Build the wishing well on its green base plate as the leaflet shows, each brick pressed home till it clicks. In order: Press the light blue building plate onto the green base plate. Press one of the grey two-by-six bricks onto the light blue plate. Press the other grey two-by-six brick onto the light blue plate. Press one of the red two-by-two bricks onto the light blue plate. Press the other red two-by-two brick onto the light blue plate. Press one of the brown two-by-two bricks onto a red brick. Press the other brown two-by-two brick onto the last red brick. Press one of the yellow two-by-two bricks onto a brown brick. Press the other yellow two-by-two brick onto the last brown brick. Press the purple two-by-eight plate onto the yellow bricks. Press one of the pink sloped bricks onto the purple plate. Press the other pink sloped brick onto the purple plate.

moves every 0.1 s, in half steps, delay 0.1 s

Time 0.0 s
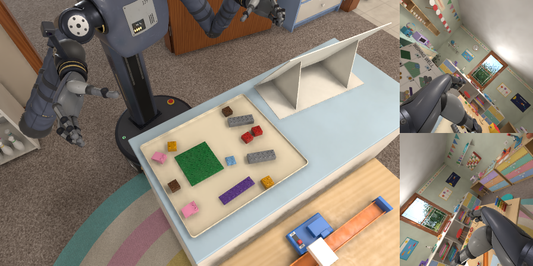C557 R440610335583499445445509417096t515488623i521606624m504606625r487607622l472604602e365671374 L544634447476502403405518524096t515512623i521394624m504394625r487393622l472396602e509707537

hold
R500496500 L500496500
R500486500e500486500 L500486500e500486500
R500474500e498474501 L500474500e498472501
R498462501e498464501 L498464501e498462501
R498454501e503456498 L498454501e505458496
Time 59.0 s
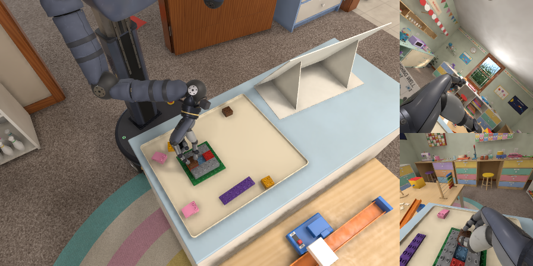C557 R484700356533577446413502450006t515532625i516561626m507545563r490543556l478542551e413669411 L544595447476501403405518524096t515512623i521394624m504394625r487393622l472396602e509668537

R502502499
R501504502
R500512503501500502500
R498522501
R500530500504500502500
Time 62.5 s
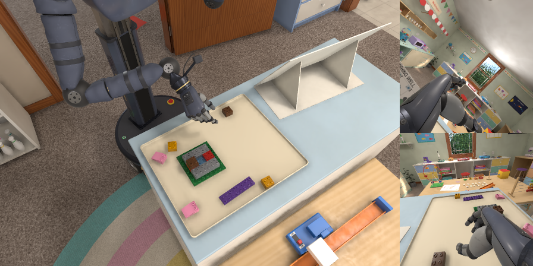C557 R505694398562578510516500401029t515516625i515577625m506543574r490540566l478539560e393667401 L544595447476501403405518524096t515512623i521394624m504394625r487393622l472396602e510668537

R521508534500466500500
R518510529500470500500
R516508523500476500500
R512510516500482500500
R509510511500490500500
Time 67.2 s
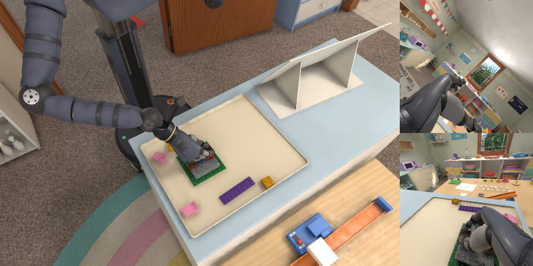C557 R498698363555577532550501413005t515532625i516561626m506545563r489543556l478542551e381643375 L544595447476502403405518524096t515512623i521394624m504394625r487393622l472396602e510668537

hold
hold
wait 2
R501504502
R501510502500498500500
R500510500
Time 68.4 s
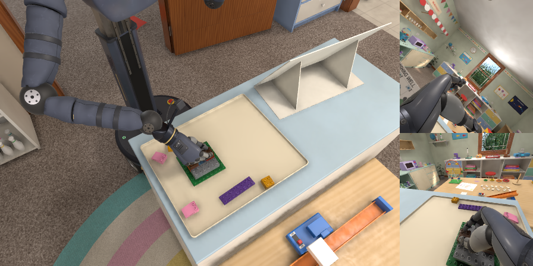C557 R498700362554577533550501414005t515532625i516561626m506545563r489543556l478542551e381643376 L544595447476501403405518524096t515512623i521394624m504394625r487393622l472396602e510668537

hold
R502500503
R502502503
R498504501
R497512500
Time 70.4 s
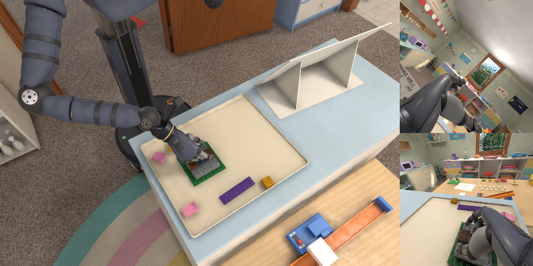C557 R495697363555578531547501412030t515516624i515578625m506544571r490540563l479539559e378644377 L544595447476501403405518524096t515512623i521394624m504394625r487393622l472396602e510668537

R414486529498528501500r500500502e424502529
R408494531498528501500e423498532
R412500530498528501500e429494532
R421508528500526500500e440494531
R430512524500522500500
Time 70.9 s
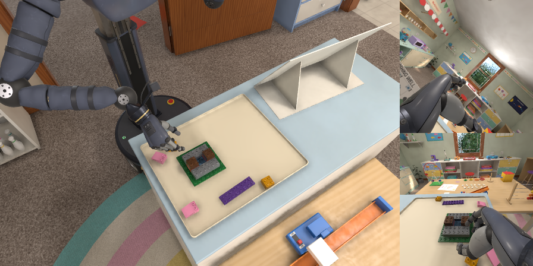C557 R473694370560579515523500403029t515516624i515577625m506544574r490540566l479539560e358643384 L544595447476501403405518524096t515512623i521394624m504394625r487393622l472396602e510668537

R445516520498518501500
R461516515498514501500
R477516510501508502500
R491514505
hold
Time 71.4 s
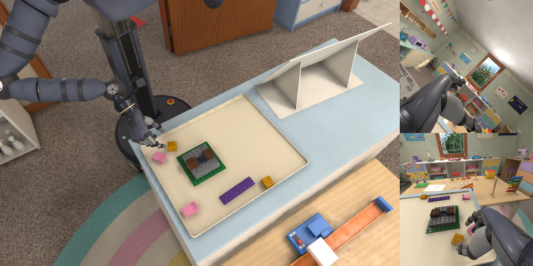C557 R459697375561579505508500400029t515516624i515577625m506544574r490540566l479539560e349642390 L544595447476501403405518524096t515512623i521394624m504394625r487393622l472396602e510668537

R498504501500500500500
hold
hold
hold
hold
R516516501t500505500i500495500
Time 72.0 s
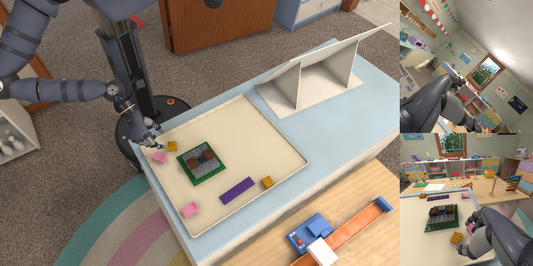C557 R459698375561579505508500400029t515516624i515577625m506544574r490540566l479539560e349643391 L544595447476502403405518524096t515512623i521394624m504394625r487393622l472396602e510668537

R528534501
R530536500500502500500i500495500
R526530500t500504500i500495500
R517522502i500495500
R508514501t500504500i500495500e512508499
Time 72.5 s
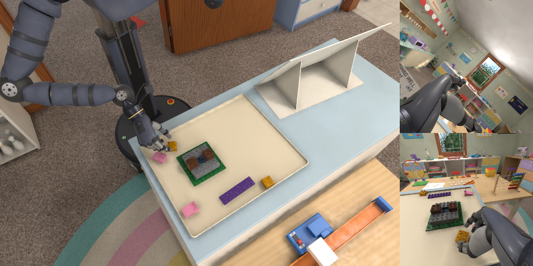C557 R464705375561579504507500400022t515521624i515572625m506544574r490540566l479539560e355650394 L544595447476502403405518524096t515512623i521394624m504394625r487393622l472396602e510668537

Rt500504500i500495500
Rt500504500i500495500
Rt500504500i500495500
Rt500504500i500494500
Rt500504500i501494500
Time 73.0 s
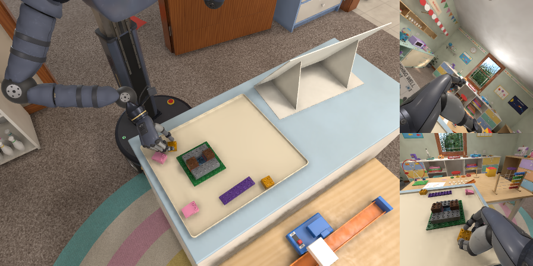C557 R466707375561579504507500400011t515527624i515564626m506544574r490540566l479539560e357651394 L544595447476502403405518524096t515512623i521394624m504394625r487393622l472396602e510668537

Rt500504500i501494500
Rt500504500i501494500
Rt500503499i500495498l500500499
Rt500509497i501490496m500500497r500500498l500500498
R501502502t501515495i503484493r500500497l501500497
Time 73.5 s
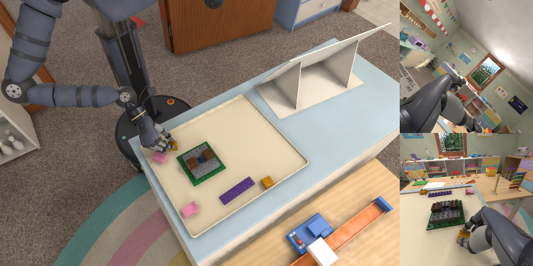C557 R466707375561579504507500400006t515530625i516558626m506544574r490540566l478539560e357651394 L544595447476502403405518524096t515512623i521394624m504394625r487393622l472396602e510668537

Rt501516495m500500497
Rm500500497r500500497l501501497
R500500500t500509498i501491497m500500497r500500497
R502492499t500507498i500493497m500500497l500500498
R505482496500496500500m500500497r500500497l500500498
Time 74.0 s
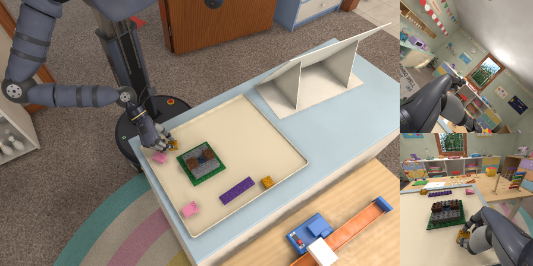C557 R466707375561579504507500400006t515530624i517558626m506544570r490540562l479540556e357651394 L544595447476501403405518524096t515512623i521394624m504394625r487393622l472396602e510668537

R517466492500490500500m500500497l500500498
R532454486500484500500m500500497r500501498l500501498
R552452475500478500500
R568454470502474499500
R577462466502472499500t500508498i501492498m500500499r500501499e554476453
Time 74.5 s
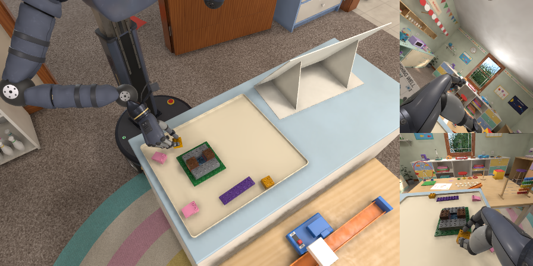C557 R473698372560579511519500402007t515529624i516558625m507544565r490541558l478541553e360648387 L544595447476501403405518524096t515512623i521394624m504394625r487393622l472396602e510668537

R579470464502472499500t501510498i502490497l500501499
R573480466502474499500t501512497i502489496m500500499r500501498
R564490471500478500500t501513496i502487495m500501499l500501499
R551500478500484500500t501515496i502486495r499501499
R538508483500488500500t501516495i502484494m500500499
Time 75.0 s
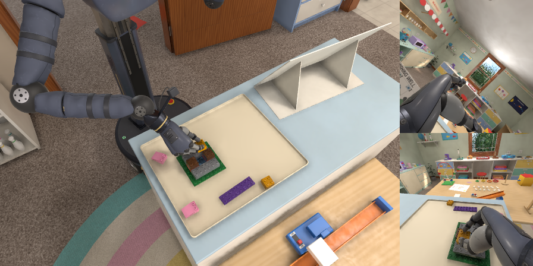C557 R493691364556579527542501409007t515529624i516558625m507545564r490542557l478542552e376643377 L544595447476502403405518524096t515512623i521394624m504394625r487393622l472396602e510668537

R521512491500492500500i503484494
R508510497t501514496i502486495
R502506499t501509498i502491497r500501499l500500499
Rt501507498i501493497
Rm500500501r500500501l501499500
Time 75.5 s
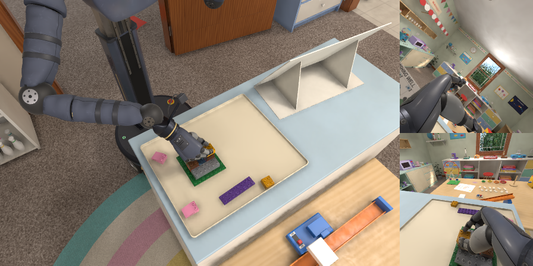C557 R499693362554579531548501412007t515529624i516558626m507545563r490543556l478542551e382642375 L544595447476502403405518524096t515512623i521394624m504394625r487393622l472396602e510668537

Rl501499501
hold
hold
R498504501
R497510502500502500500
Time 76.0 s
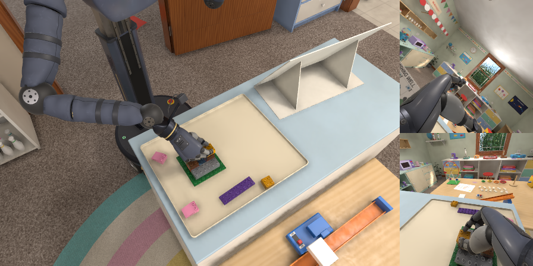C557 R499694362554578531548501412007t515529624i516559625m507545564r490543557l478541552e382642375 L544595447476502403405518524096t515512623i521394624m504394625r487393622l472396602e510668537

R497508502
R497504500
hold
R498502497
R500500497
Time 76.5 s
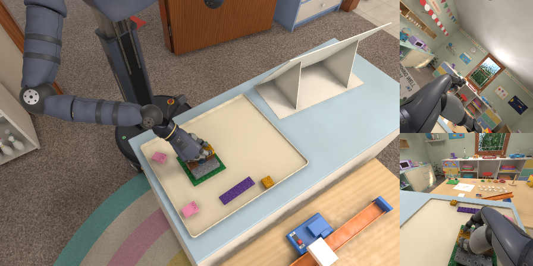C557 R498695362554578530547501412007t515529624i516559625m507545564r490543557l478541552e381643376 L544595447476502403405518524096t515512623i521394624m504394625r487393622l472396602e510668537

R503500498
R504500502
hold
R500502503
R498504501
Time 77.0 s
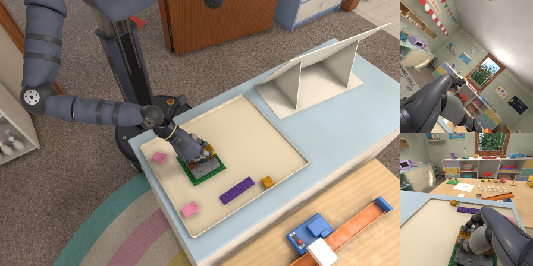C557 R499695362554579530547501412007t515529624i516559625m507545564r490543557l478541552e382643376 L544595447476502403405518524096t515512623i521394624m504394625r487393622l472396602e510668537

R498514501
R498524501498502501500t500508498i501491498
R498530501498502504500t500510497i501490497
R498534501t500511497i502488496m500500499r500500499
R498534501499500506500t500514497i502487496
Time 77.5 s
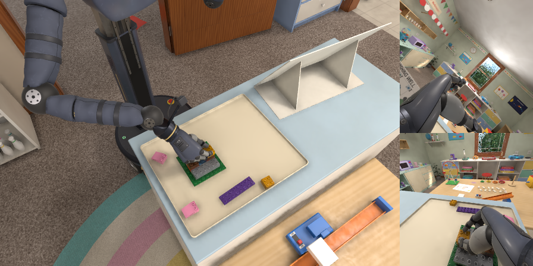C557 R499696362555578529547500412007t516529624i516558625m507545564r490543557l478541552e382645377 L543595447476501403405518524096t515512623i521394624m504394625r487393622l472396602e510668537

Rt500516496i502486495l500501499
Rt499517495i501485494
hold
Ri502485494
hold
R497532502
R500514503502500503500t499510497i501493497m500500502r500499502l500499501e500498497
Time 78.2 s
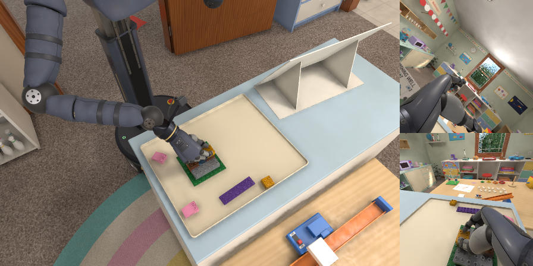C557 R499697361555579529547499412007t517528624i517557625m507545563r490543556l478542551e382645377 L543595448476501403405518524096t515512623i521394624m504394625r487393622l472396602e509668537

R500498503504500502500t498498500i499508500m500500504r500497504l501498505e495490494
R500494503t498489500i498518500m500497508r500498508l501497506e498494497
R501490502t498486500i498520500m499499508r500499507l501498506e499496498
R500484500i499513500e498494497
R500478500t500496500i500504500m500501504r500500502e496490495
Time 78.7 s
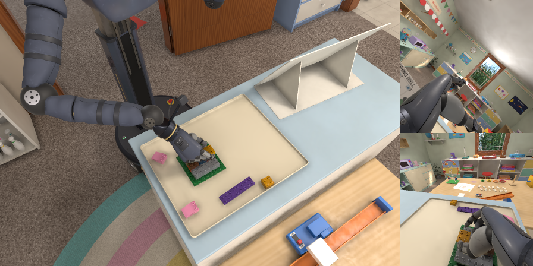C557 R499695362554579530547501412026t515518624i515576625m506543572r490540564l479539558e382643376 L544595447476502403405518524096t515512623i521394624m504394625r487393622l472396602e510668537

R500464500m500500502l500500502e495484491
R500446500r500500501l500500501e492476486
R500426500e491470482
R500414500e493466481
R500410500e494462479
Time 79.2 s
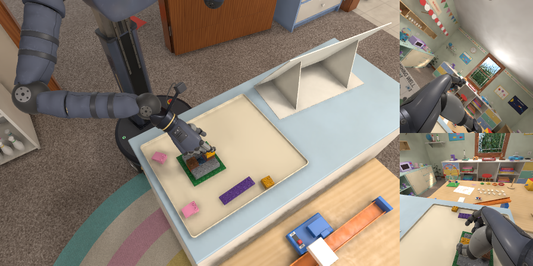C557 R498680362554579530547501412029t515516624i515577625m506543574r490540566l478539559e380638373 L544595447476501403405518524096t515512623i521394624m504394625r487393622l472396602e510668537

R500410500500500500500e497462480
R500414500e499466483
R500424500e502470486
R500444500
R501468502
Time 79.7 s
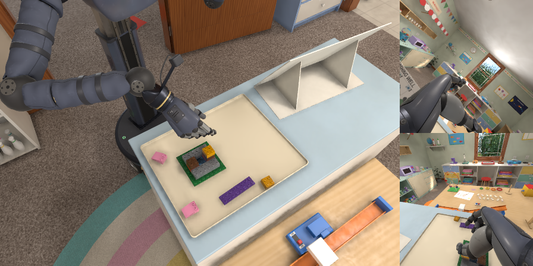C557 R498658362554579529547501411029t515516624i515577625m506543574r490540566l478539559e380629368 L544595447476501403405518524096t515512623i521394624m504394625r487393622l472396602e510668537

R501486502
R500496500
hold
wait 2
R500508500e500508500 L500508500e499508498
R500522500e500520500 L500522500e499522498
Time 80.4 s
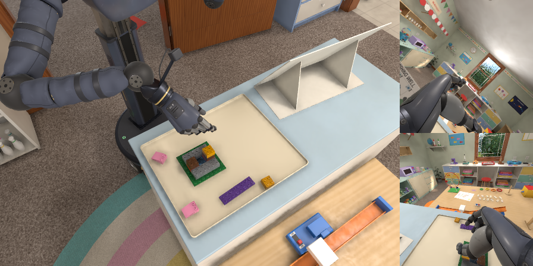C557 R498655362554579530547501412029t515516624i515577625m506543574r490540566l478539559e380627367 L544595447476502403405518524096t515512623i521394624m504394625r487393622l472396602e510668537

R500536500e500534500 L500536500e500536500
R500546500e498544501 L500546500e497544502
R500552500e498548501 L500552500e491546505
R500548500e498544501 L500548500e492544503
R500542500e498540501 L500542500e498540501
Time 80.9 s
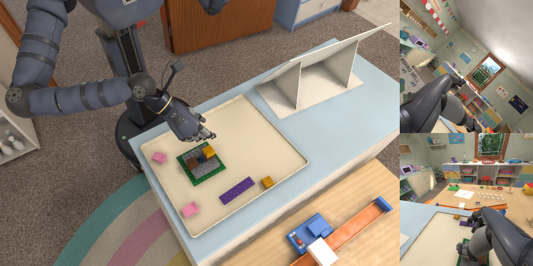C557 R498665362554579530547501412029t515516624i515577625m506543574r490540566l478539559e380637367 L544606447476501403405518524096t515512623i521394624m504394625r487393622l472396602e508678538

R500538500e500540500 L500538500e501538502
R500538500e500538500 L500538500e503538500
R501538502e500540500 L500538500e502540499
R500540500e500540500 L500540500e500540500
R500540500e498540501 L498540501e500540500
